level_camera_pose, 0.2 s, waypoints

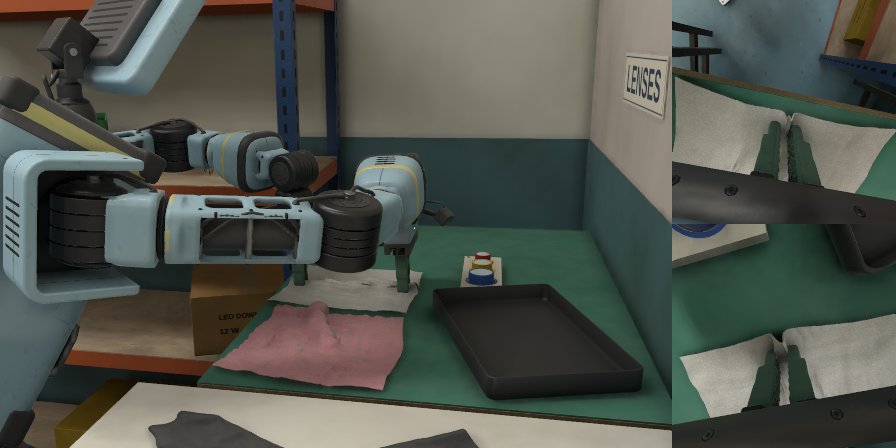R 116 431 1225, 5 100 -1, -23 0 -97, 10. L -76 431 1275, 3 100 -1, 23 0 97, 10. Base. Camera 1245, -1 25 97, 100 2 0
R529608556505600499477500403010 L481608569503600499523500597010 B500500500

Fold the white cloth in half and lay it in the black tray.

R529609556505600499478500402005 L481608569502600499522500597005
